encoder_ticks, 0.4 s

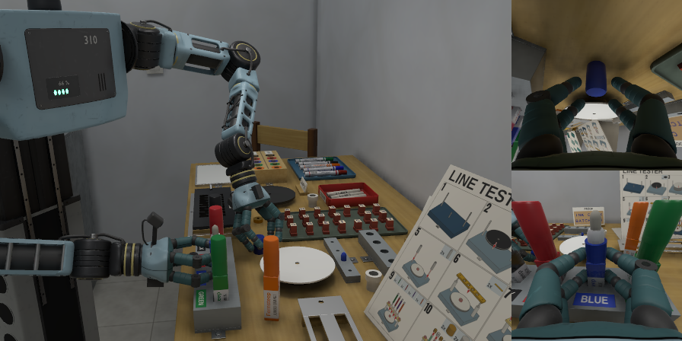R joints -1 32 -56 102 -100 -19 -149, 418 5 82, 77 62 -12, 63 -78 0, 19, tips 19 -18 130, 19 17 131, -19 16 130, -19 -18 131. L joints 74 63 -122 119 21 -39 -21, 417 203 35, 46 -21 -86, 42 91 0, 39, tips 19 27 131, 19 -28 131, -19 -26 131, -19 26 131. Torso joints 776. Base. Camera 865 -627 487, -47 84 -29, 88 48 -2
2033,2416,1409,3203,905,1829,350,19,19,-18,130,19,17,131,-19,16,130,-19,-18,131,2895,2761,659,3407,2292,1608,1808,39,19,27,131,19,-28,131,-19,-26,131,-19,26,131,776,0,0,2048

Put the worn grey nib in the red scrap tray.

2035,2416,1406,3201,901,1827,354,4,19,20,108,19,-35,80,-19,-33,77,-19,33,76,2979,2814,661,3493,2394,1560,1733,30,19,23,131,19,-23,131,-19,-21,131,-19,22,131,776,0,0,2048
